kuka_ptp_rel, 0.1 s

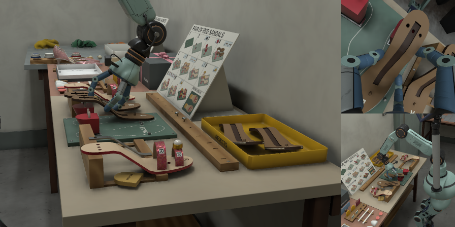R joints -8 45 95 4 66 -88, 364 75 61, -56 -1 -83, -7 100 4, 69, tips 0 -38 146, 38 22 147, -39 24 147. Torso joints 280. Base. Camera 192 -1171 377, 28 92 -27, 96 -28 1

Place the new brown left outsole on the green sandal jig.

GRIP(83.8)
SET_thumb({thumb_x 0.0, thumb_y -3.0, thumb_z 0.0})
